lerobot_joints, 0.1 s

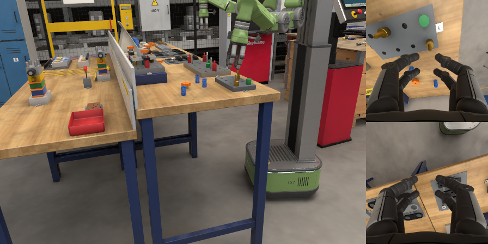R joints 26 9 87 21 109 161 -7, 511 -405 1071, 0 0 -100, 0 100 0, 36, tips 18 -26 146, 18 26 147, -18 26 147, -18 -26 147. L joints 48 6 68 41 59 -135 -84, 454 556 992, 20 0 -98, 0 100 0, 31, tips 18 24 147, 18 -23 147, -18 -23 146, -18 23 146. Torso joints 742. Base. Camera 666 1796 1225, 1 -93 -37, -100 0 -4
{"right_j1.pos": 26.0, "right_j2.pos": 8.7, "right_j3.pos": 87.5, "right_j4.pos": 21.1, "right_j5.pos": 108.7, "right_j6.pos": 160.8, "right_j7.pos": -7.3, "right_grip.pos": 28, "right_thumb_x.pos": 18.4, "right_thumb_y.pos": -26.0, "right_thumb_z.pos": 146.5, "right_index_x.pos": 18.4, "right_index_y.pos": 25.6, "right_index_z.pos": 146.7, "right_middle_x.pos": -18.4, "right_middle_y.pos": 25.6, "right_middle_z.pos": 146.7, "right_ring_x.pos": -18.4, "right_ring_y.pos": -25.6, "right_ring_z.pos": 146.7, "left_j1.pos": 48.1, "left_j2.pos": 5.6, "left_j3.pos": 68.0, "left_j4.pos": 40.7, "left_j5.pos": 59.4, "left_j6.pos": -135.0, "left_j7.pos": -84.5, "left_grip.pos": 25, "left_thumb_x.pos": 18.4, "left_thumb_y.pos": 23.5, "left_thumb_z.pos": 146.7, "left_index_x.pos": 18.4, "left_index_y.pos": -23.4, "left_index_z.pos": 146.7, "left_middle_x.pos": -18.4, "left_middle_y.pos": -23.2, "left_middle_z.pos": 146.5, "left_ring_x.pos": -18.4, "left_ring_y.pos": 22.8, "left_ring_z.pos": 146.5, "t1.pos": 741.5, "forward.pos": 0.0, "left.pos": 0.0, "turn_left.pos": 0.0}

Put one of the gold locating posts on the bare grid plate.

{"right_j1.pos": 26.0, "right_j2.pos": 8.8, "right_j3.pos": 87.4, "right_j4.pos": 21.1, "right_j5.pos": 108.7, "right_j6.pos": 160.8, "right_j7.pos": -7.3, "right_grip.pos": 28, "right_thumb_x.pos": 18.4, "right_thumb_y.pos": -25.9, "right_thumb_z.pos": 147.0, "right_index_x.pos": 18.4, "right_index_y.pos": 25.9, "right_index_z.pos": 146.7, "right_middle_x.pos": -18.4, "right_middle_y.pos": 25.9, "right_middle_z.pos": 146.7, "right_ring_x.pos": -18.4, "right_ring_y.pos": -25.9, "right_ring_z.pos": 146.8, "left_j1.pos": 48.6, "left_j2.pos": 6.5, "left_j3.pos": 65.5, "left_j4.pos": 41.2, "left_j5.pos": 57.8, "left_j6.pos": -132.7, "left_j7.pos": -86.3, "left_grip.pos": 25, "left_thumb_x.pos": 18.4, "left_thumb_y.pos": 23.8, "left_thumb_z.pos": 146.7, "left_index_x.pos": 18.4, "left_index_y.pos": -23.5, "left_index_z.pos": 146.7, "left_middle_x.pos": -18.4, "left_middle_y.pos": -23.6, "left_middle_z.pos": 147.0, "left_ring_x.pos": -18.4, "left_ring_y.pos": 23.1, "left_ring_z.pos": 146.6, "t1.pos": 741.5, "forward.pos": 0.1, "left.pos": 0.0, "turn_left.pos": 0.0}
